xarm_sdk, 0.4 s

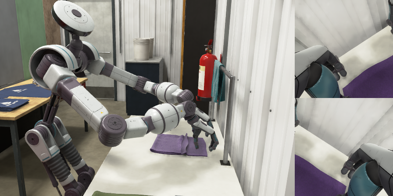R 859 -72 850, -1 0 -100, 100 2 -1, 54, tips 21 21 153, 30 95 154, 6 95 154. L 853 131 848, -3 0 -100, -100 -1 3, 54, tips 21 -21 153, 30 -95 155, 6 -95 155. Base. Camera 739 -1475 1502, -14 96 -26, 99 15 0
right.set_servo_cartesian([859.3, -72.2, 849.8, -179.2, -0.1, 90.9])
right.set_gripper_position(383)
right.move_thumb(21.4, 21.2, 153.2)
right.move_index(29.9, 95.3, 154.4)
right.move_middle(5.6, 95.2, 154.3)
left.set_servo_cartesian([852.9, 131.5, 847.6, 178.6, 0.1, -89.2])
left.set_gripper_position(386)
left.move_thumb(21.4, -20.8, 153.4)
left.move_index(29.8, -95.1, 154.5)
left.move_middle(5.6, -95.2, 154.7)
base.move(0.0, 0.0, 0.0)

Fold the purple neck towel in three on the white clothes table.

right.set_servo_cartesian([863.5, -72.8, 821.1, -179.0, -0.3, 90.9])
right.set_gripper_position(385)
right.move_thumb(21.5, 21.9, 153.2)
right.move_index(29.9, 95.4, 154.4)
right.move_middle(5.7, 95.3, 154.3)
left.set_servo_cartesian([856.7, 130.7, 820.0, 178.4, 0.2, -89.2])
left.set_gripper_position(384)
left.move_thumb(20.9, -21.2, 152.9)
left.move_index(29.8, -95.2, 154.5)
left.move_middle(5.6, -95.3, 154.6)
base.move(0.1, 0.0, 0.0)
